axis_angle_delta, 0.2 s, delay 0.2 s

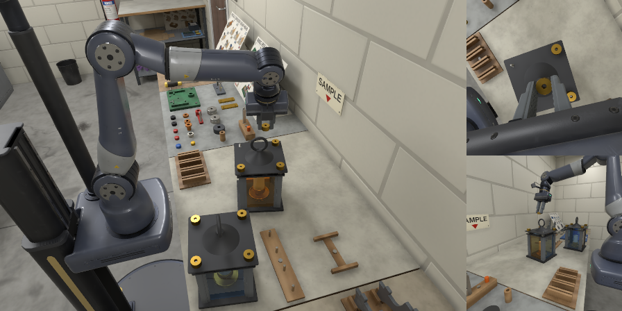R 508 25 1157, 10 33 -94, 96 -27 1, 23. Base. Camera 257 -685 1652, 16 76 -63, 97 -24 -5

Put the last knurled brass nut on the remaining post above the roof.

position: -5.7 7.2 -3.2; rotation: 0.01 0.02 1.00 32.3; gripper: 0.0
base: 0.0 0.0 0.0
